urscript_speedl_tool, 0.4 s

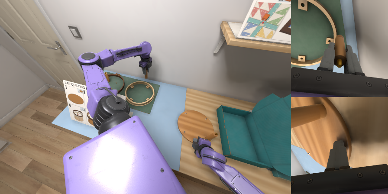R 320 655 143, 17 81 55, -24 58 -78, 0. L 4 520 642, 4 99 12, 65 -12 75, 24. Base. Head 58 54. Camera 1532, 0 80 59, 100 0 0

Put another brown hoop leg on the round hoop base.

speedl(in_tool([0.000, 0.000, 0.000, 0.00, 0.00, 0.00]), a=5) # right
rq_move(254) # right
speedl(in_tool([-0.221, 0.066, -0.005, -0.04, -0.06, -0.56]), a=5) # left
rq_move(217) # left
set_base([0.000, 0.000, 0.000])
set_head([0.00, 0.00])
